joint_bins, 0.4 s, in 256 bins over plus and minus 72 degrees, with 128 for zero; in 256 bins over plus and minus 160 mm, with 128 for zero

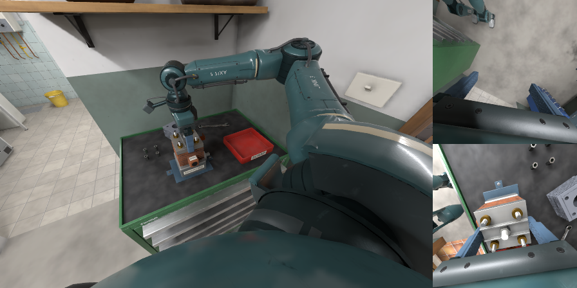R joints 115 57 -112 110 -78 84 -20, 430 -262 139, 0 0 -100, 94 -34 0, 92. L joints 1 116 14 106 119 -96 21, 351 416 275, 0 0 -100, 0 100 0, 110. Torso joints 487. Base. Head -46 42. Camera 88 -60 462, 52 -53 -67, -72 -70 0

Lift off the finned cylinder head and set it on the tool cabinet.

131 128 131 127 132 133 128 189 128 128 128 128 128 128 128 255 128 128 128 128 128 128
